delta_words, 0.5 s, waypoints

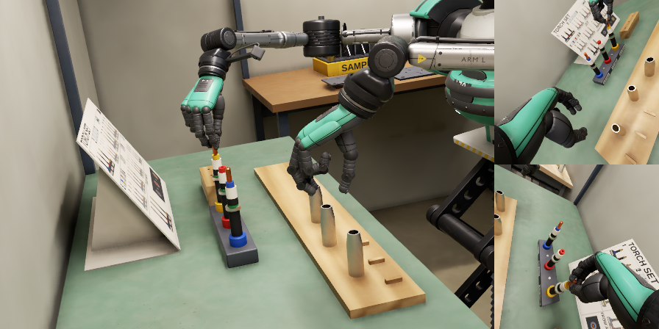R -114 349 1199, 0 100 0, -45 1 -90, 0, tips 15 40 124, 24 56 125, 6 51 124, -10 40 60, -21 40 55. L 83 339 852, 0 100 -1, 95 -1 -31, 34, tips 15 -22 124, 24 -71 125, 6 -71 125, -10 -40 66, -21 -39 59. Base. Camera 519, -4 32 95, 99 12 0

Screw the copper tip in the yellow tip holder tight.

R right 2 near 4 cw 57t502514495i498492497m500497499r500501496l500501496 L right 0 open 1t500500500i500500500m500500500r500499500l500500499 B500500500
